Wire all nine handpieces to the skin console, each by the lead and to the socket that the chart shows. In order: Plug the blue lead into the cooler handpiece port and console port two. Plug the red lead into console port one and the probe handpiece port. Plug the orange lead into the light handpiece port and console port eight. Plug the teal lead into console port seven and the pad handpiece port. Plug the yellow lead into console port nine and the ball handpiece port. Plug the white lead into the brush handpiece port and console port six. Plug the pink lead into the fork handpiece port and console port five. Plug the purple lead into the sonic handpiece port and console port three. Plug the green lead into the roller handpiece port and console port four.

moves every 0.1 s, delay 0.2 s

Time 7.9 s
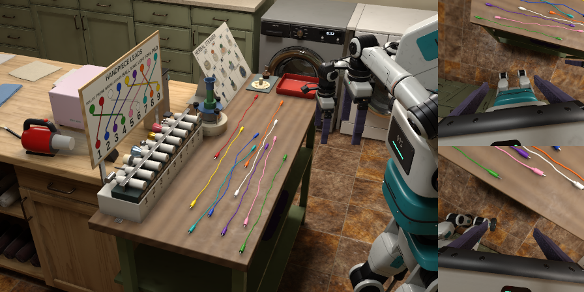C533 R603762674500600500499500600128e671691705 L599695570500600500499500600128e623642500

hold
B500500496
B500500487
B500500475
R501500501 B500500463
L500500501 B500500452
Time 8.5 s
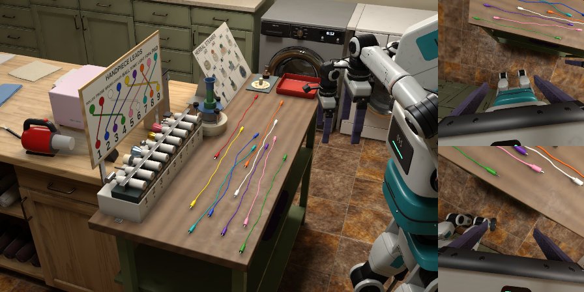C533 R606762676500600500502500600128e673691705 L599695572500600500502500600128e621642501

B500500442
B500500435
B500500430
R501500500 B500500427
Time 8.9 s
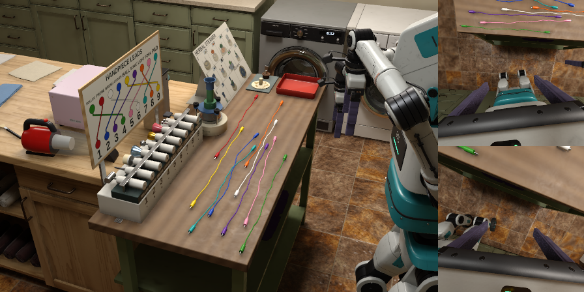C533 R624762686500600500518500598128e693691704 L601695584500600500518500598128e612642509

B500500426
B500500427
B500500431
B500500437
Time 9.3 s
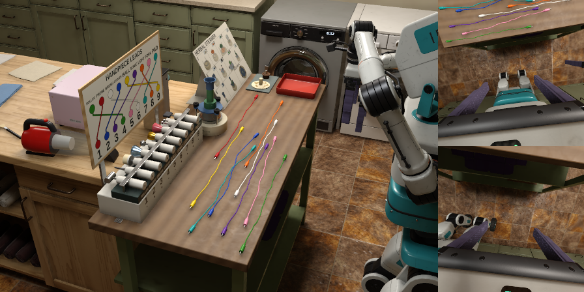C533 R652762694500600500540500592128e723690697 L606695601500600500540500592128e600642525

B500500444
B500500453
R499500500 B500500465
B500500477
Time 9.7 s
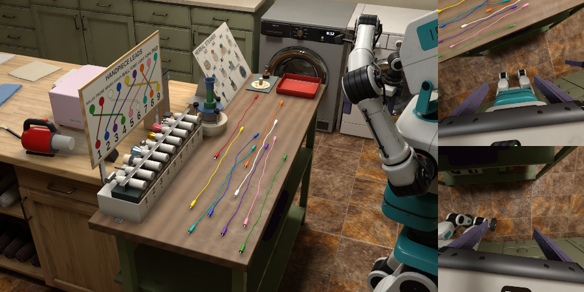C533 R676762697500600500556500583128e747690684 L613695613500600500556500583128e593642541

B500500489
R499500500 L499500499 B505500500
B515500509
B528500516
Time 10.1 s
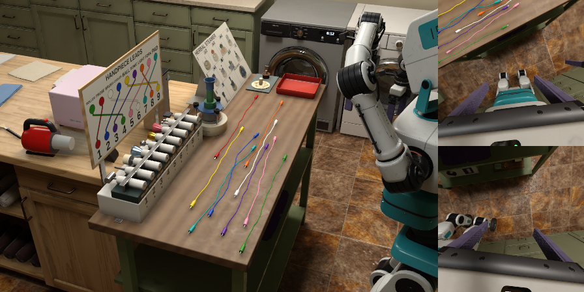C533 R683762697500600500561500579128e756691679 L616695617500600500561500579128e591642548

B541501522
R498501501 B551501527
B557502531
B559502533
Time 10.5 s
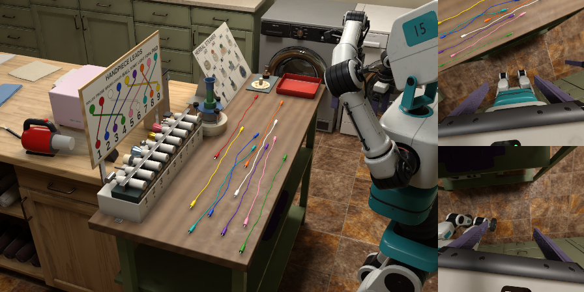C533 R664762705500600500556500583128e742691689 L602695622500600500557500582128e583642550

B559502532
B556501530
B549501527
B539501522
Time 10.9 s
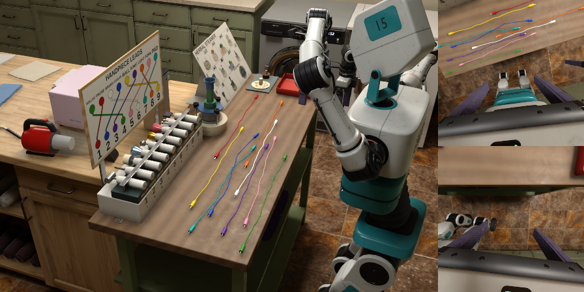C533 R629762718500600500548500588128e708691710 L575695629500600500548500588128e564642556

B527501515
R502499499 B514500508
hold
hold
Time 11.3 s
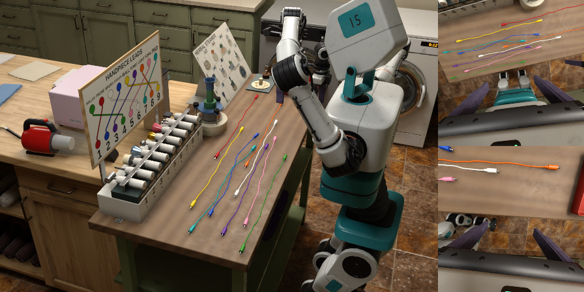C533 R606762725501600500543500590128e683691723 L558695633501600500543500590128e550642559

hold
hold
hold
hold
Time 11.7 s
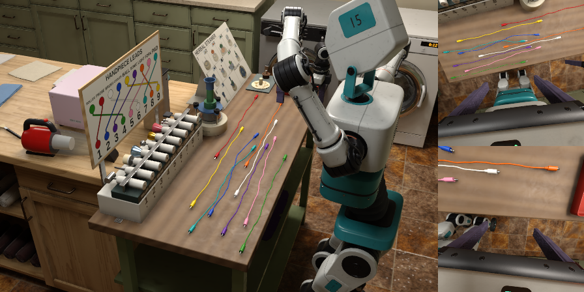C533 R607762725500600500543500591128e682691723 L559695632500600500543500590128e549642559

hold
hold
R497501501500499501500
R492503502501498503500
R486505503501496505500
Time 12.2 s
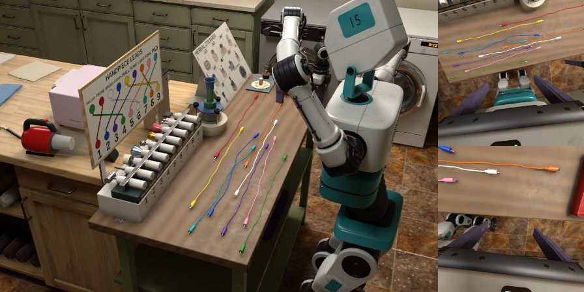C533 R607762725500600500542500591128e682691724 L559695632500600500543500590128e549642559

R480506503502494507500
R474507504503493509500
R468508504503491511500e494514506
R462508504504490513500e492518507
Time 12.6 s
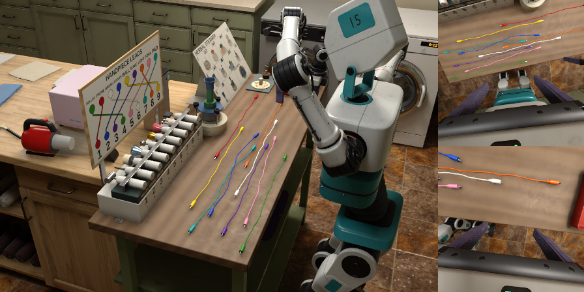C533 R599764726491600502536501593128e681693725 L559695632500600500543500590128e549642559

R456507503505488515500
R451505501506485516500
R446502498508483518500
R441499493509482520500
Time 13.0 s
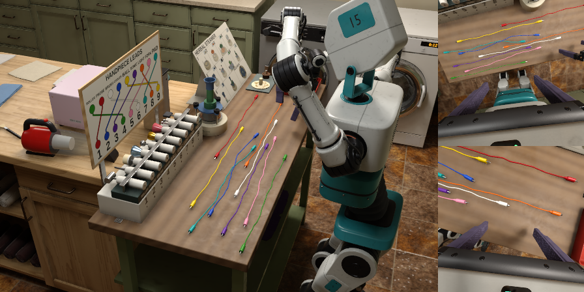C533 R581768728471595505518500598128e677700728 L559695632500600500543500590128e549642559

R438494487510480522500
R435488480512477524500
R434481473513475526500e479518507
R435471467515475528500e476513506
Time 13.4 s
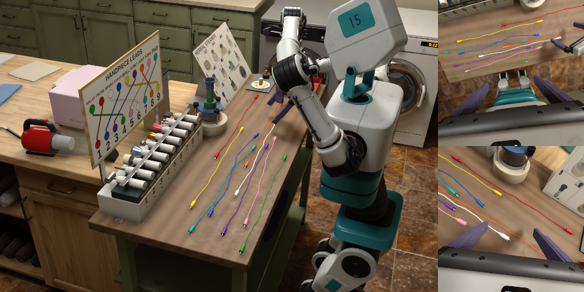C533 R555766724442581505490487599128e669708732 L559695632500600500543500591128e549642559

R437458465517476530500e474513505
R442446464519476532500e473511504
R449432466521477535500e474506503
R458419469522479537500e477502503
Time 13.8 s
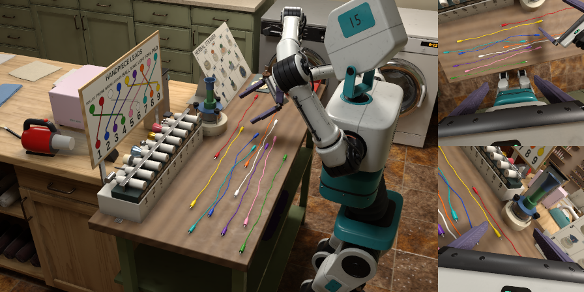C533 R526751710414550493467454583128e658716734 L559695632500600500543500590128e549642559

R470411469523480539500e477498502
R482410465525480539500
R496415459528480538500
R508426453530479537500
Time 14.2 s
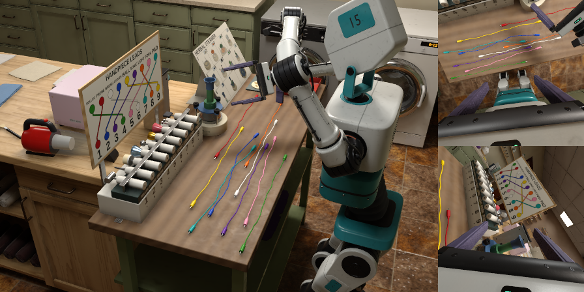C533 R509716695404503472483414549128e647717736 L559695632500600500543500590128e549642559

R518441447531478535500
R526457445532478533500
R532475447534477531500
R536492452536477528500
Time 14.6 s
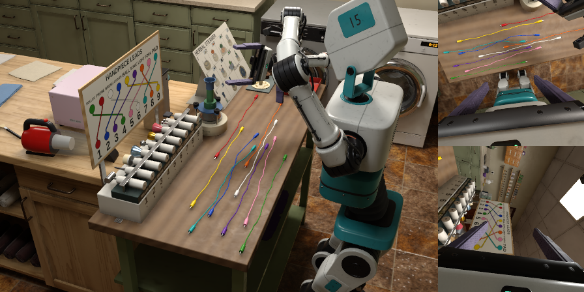C533 R513686673426477437526404504128e637711736 L559695632500600500543500591128e549642559

R536507460537477525500
R535520471537477522500e480474494
R532531484538477518500e483471493
R527539496539478514500e482471491
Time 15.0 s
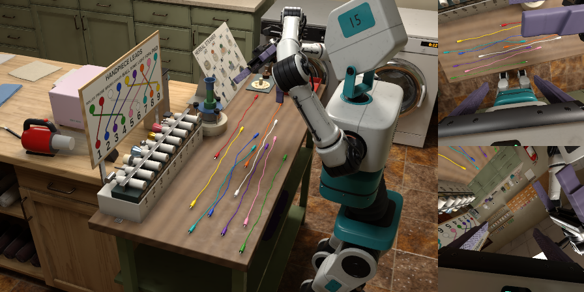C533 R529684653460498408567431472128e627703735 L559695632500600500543500591128e549642559

R522547507541479508500e480469488
R515557515543480501500e474467483
R508562519542484494500e468468478
R503558520539489489500e467470474
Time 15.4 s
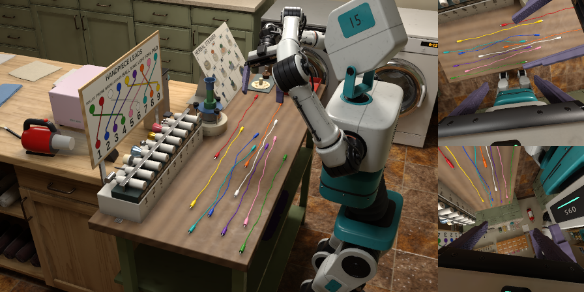C533 R540703653487550415587465466128e620690731 L559695633500600500543500590128e549642559

R502550523536492488500e468474472
R501540528534494489500e471479472
R500530532532496491500e475479471
R500520533531497492500e479480471
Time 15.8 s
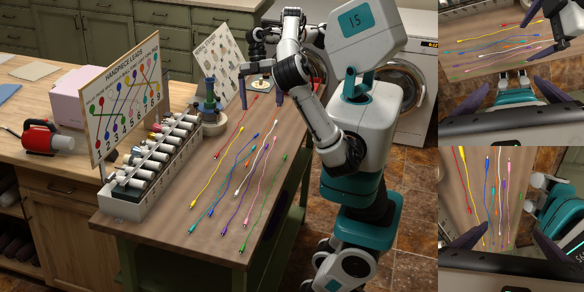C533 R541727663511589456588471463128e606678721 L559695632500600500543500591128e549642559

R500511534530498494500e482482472
R499504533528499495500e485484473
R498498531526500496500
R498493528523500497500
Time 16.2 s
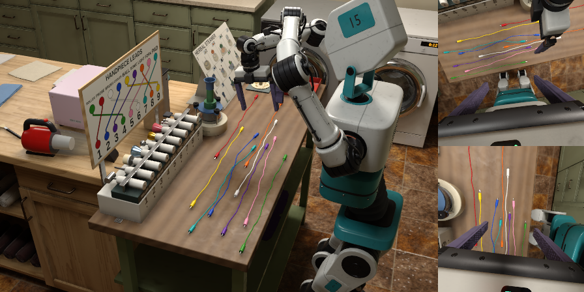C533 R541735678523597501587480454128e596669709 L559695632500600500543500591128e549642559

R498490524521500497500
R498488520518500498500
R498488516515501499500
R499490513512501499500
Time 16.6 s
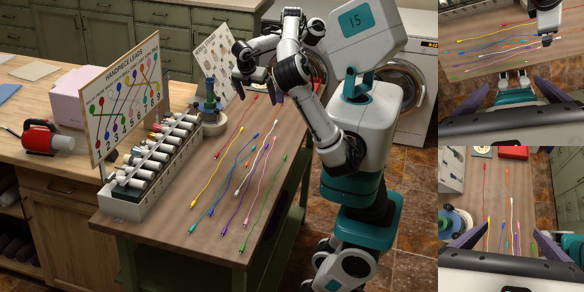C533 R541732690529590533586492449128e590665699 L559695632500600500543500591128e549642559

R499492509509500499500
R499494506506500500500e499494491
R500497503503500500500e500496495
hold
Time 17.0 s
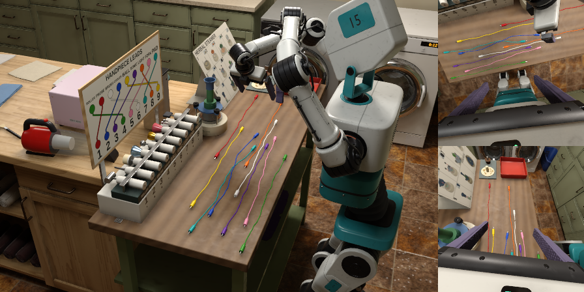C533 R540727695530583547585499447128e588663693 L559695632500600500543500590128e549642559

hold
hold
R500503500500500500460 L488508495500498501460
R500507501500500500460 L476516490499495502460
R499510502500500500460 L467520485498490504460
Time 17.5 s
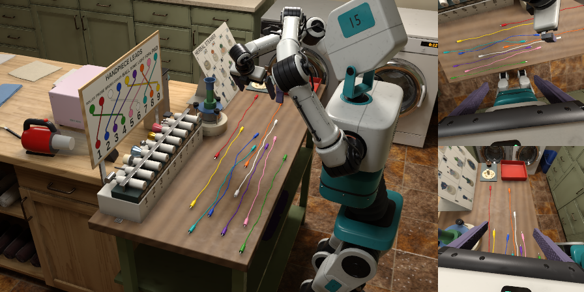C533 R540727696530582549585500447128e588662692 L559695632500600500543500590128e549642559

R499512502 L462521482498485506500e495502486
R499515501 L463520481497483507460e498501487
R499517500500500500460 L464519480497483507460e498501490
R498518498500500500460 L465520481497483507460
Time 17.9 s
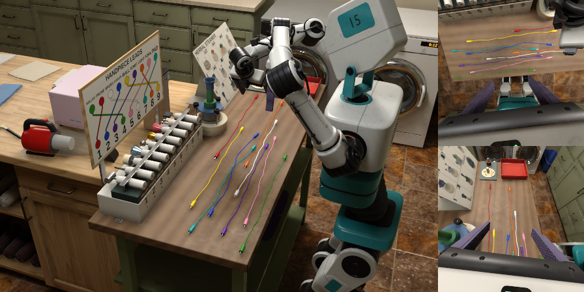C533 R540731696530582549585500447107e588663693 L545704627495600497528504596088e545644554

R497519496500500500460 L466520480497483507473
R497519495500500500473 L468520480497483507500
R497519494 L470520480497483508500e500501497
R498519494 L471521480497482508500e500500499
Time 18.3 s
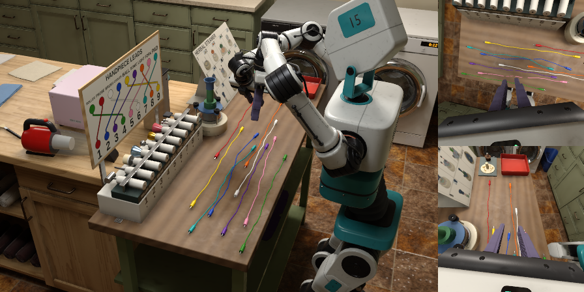C533 R539739696530582549585500447028e585666693 L529712618486599490501510599021e544645549

R498519494 L473520480497483507500e493505499
R498518495 L474521480497483507500e487510498
R498519495 L476522480497483507500
R499519496 L478521481497483507500
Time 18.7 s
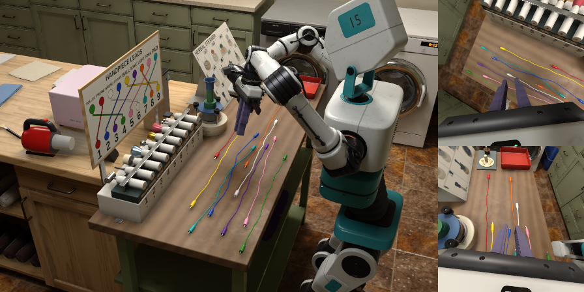C533 R538747693530582549585500447021e582670692 L516722609479596481473513595021e542647548

R500518498 L480521481497483507500e488511501
R501517500 L482522481497483507500e484516499
R501515501 L483523480497483507500e484517499
R502512502 L486523480497483507500e485516500
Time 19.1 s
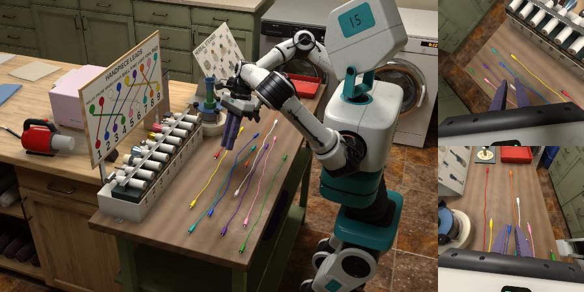C533 R538756691530582549585500447021e579675692 L506731600476592470447513584021e537651549

R502509502 L488523480497483507500e485518499
R501507502 L490523480497483507500e487516501
R501505502 L492524480497483507500e488516500
R501504502 L494524480497483507500e487518499
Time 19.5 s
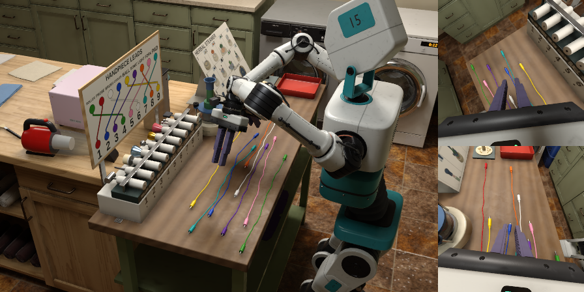C533 R538761692530582549585500447021e579677692 L499742591476588460426510566021e530659548

R501503501 L496525479497484507500e488518499
R500502500 L496528478498486506500e487522495
R500501500 L496530480498490504500e488523493
R500501501 L496524486499495502500
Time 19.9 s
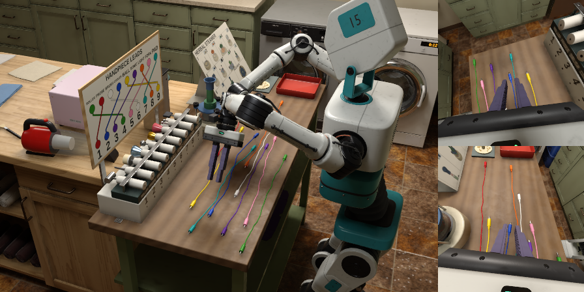C533 R539763693530582549585500447021e578678693 L496753582478584450410503544021e524667548

L498515493
L499507497
hold
L500501500
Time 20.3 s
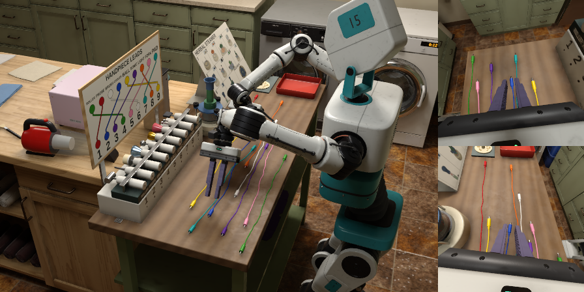C533 R539764693530582549585500447021e579678693 L495763576480582446406500535021e521674546

hold
hold
R502509504 L499509496e496509495
R503518507 L497518492e493517491
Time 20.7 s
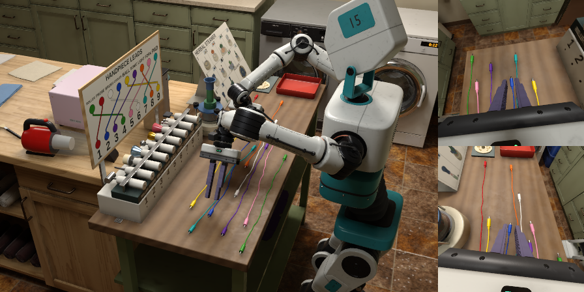C533 R539764693530582549585500447021e579678693 L494764575480582446406500535021e520674546

R503523506500501500500 L497522493e493518494
R502523504 L499522497500501501500e493519497
R501519502 L500519499e494517498
R500515500 L500514499e496513498
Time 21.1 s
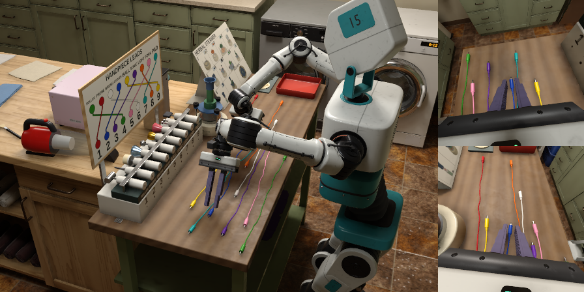C533 R540772695531582549584500447021e578681695 L493772573480582446407500536021e518680544

R500508500 L499507500
hold
hold
R500502500499500500479 L500503500500500499479
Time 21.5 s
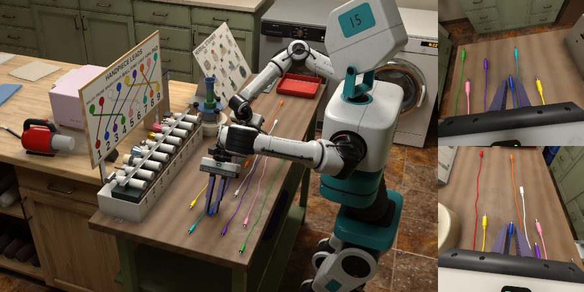C533 R540777696531582549585500447021e577685695 L494776573479582446407499536021e516685543

hold
hold
hold
hold
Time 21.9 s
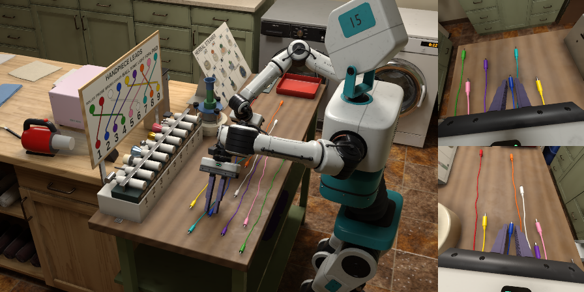C533 R540777696530582548585500447013e577685695 L494776573479582446407499536021e516686544

L501502499
hold
hold
R498488499500499500500 L502492500
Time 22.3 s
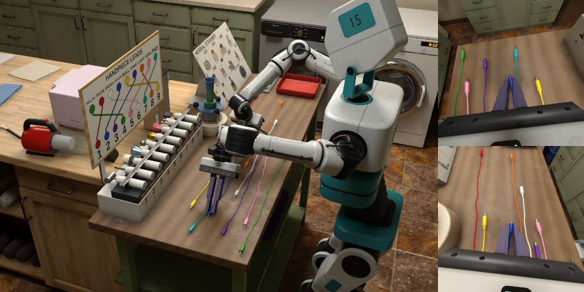C533 R540777696531582548585500447011e577685695 L493776573478582446407499536011e516686544

R495476497500498501500 L501480500500501499500
R486475496499493504500 L494472501501506500500
R477481495498487506500 L488470502501511501500
R473485495497484507500 L484474502501514501500
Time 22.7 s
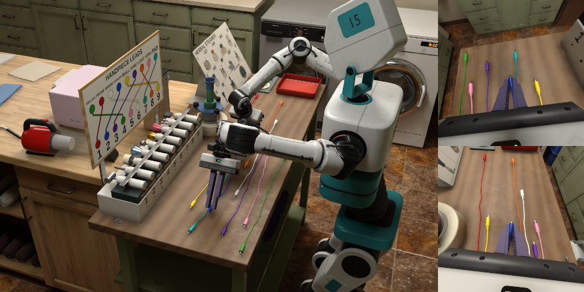C533 R538770695528583549586501449011e578682695 L493771573478582447408500538011e517683542

R472487493497484508500 L483479501501515500500
R472488491497484508500 L484482500501515500500
R472489488497484508500 L484484500502515501500
R472488485497484508500 L484486499502515501500
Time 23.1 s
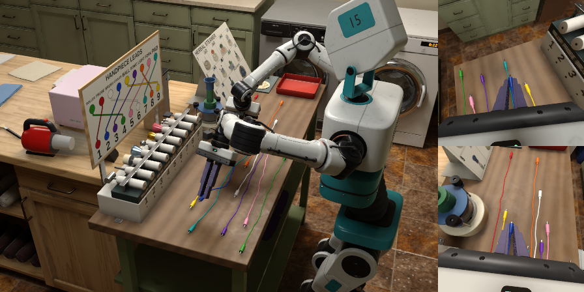C533 R526764692506587549595510471011e580676695 L486760574467583455418498557011e520678536

R473488483497484508500 L485487498501516501500
R474488480497484508500 L485489498501516501500
R474488477497484508500 L485490498502515501500
R474488474497484508500 L486492497502515500500
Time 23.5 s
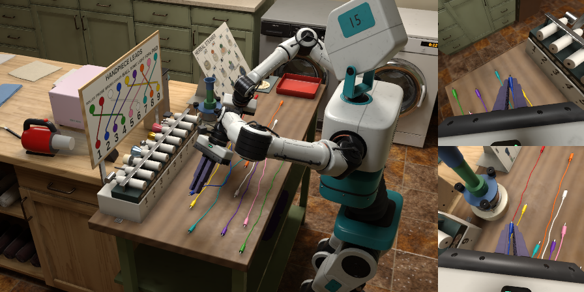C533 R514758685484588544598521494011e582673696 L479753573456583467434496575011e523676526

R475489472497484508500 L487494497502516500500e507514475
R476489470497484508500 L487496497502516501500
R476490467496484508500 L488497497501515501500
R477491465496484508500 L489498498501515501500
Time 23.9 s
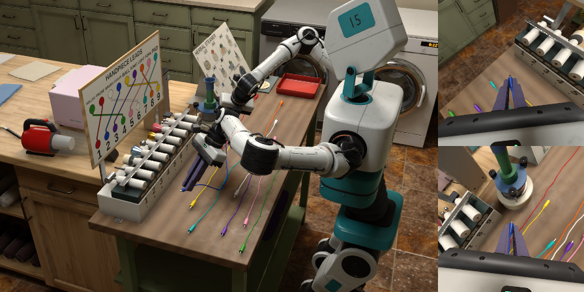C533 R502753674463587534593533517011e583672696 L473750572450584481454493589011e526680515

R478491464497484508500 L489500499502515501500
R479491462497484508500 L489502499502515501500
R479491461497484508500 L490503499502516501500
R480493461497484508500e495504494 L491505501502516500500
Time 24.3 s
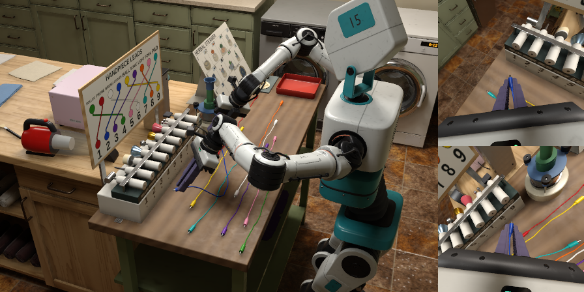C533 R492749658447582519582544537011e582673694 L468750572446584495477490597011e531685506

R480494459496484508500e494505493 L491507502502515500500
R481494459496484508500 L491509503501515501500
R482495460497484508500 L492510505502516501500
R483495460497484508500 L492512507502516501500
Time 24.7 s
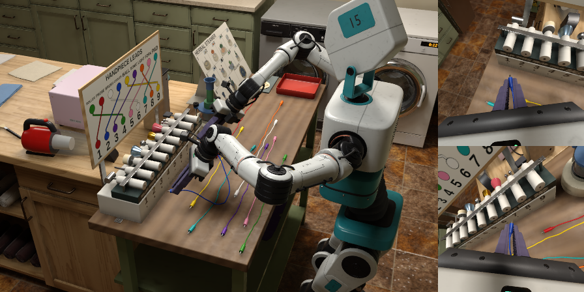C533 R483745640435576500564555553011e579675691 L464752572446583511501488599011e534690499

R483495460497484508500 L492514509502515501500
R484497461497484508500 L491517512502515500500
R484498463496485508500 L490519514501514500500
R481502468497488507500 L489520512501509501500
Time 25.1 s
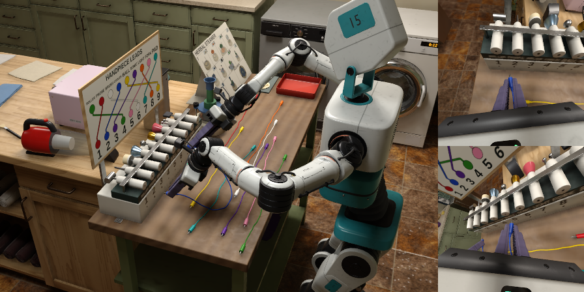C533 R475743622429567481543564564011e575680688 L460758576450582526524485596011e536694496

R479507474498491505500 L488519508
R484509484 L490513504500501500500
R490507494 L495507502
R495504499 L498502501
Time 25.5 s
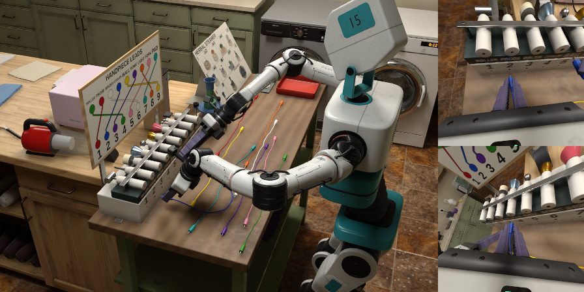C533 R467745609428560466526569567011e570689682 L455767580453582532535484592011e532696500

R498501499 L499501501
R499501500
hold
hold
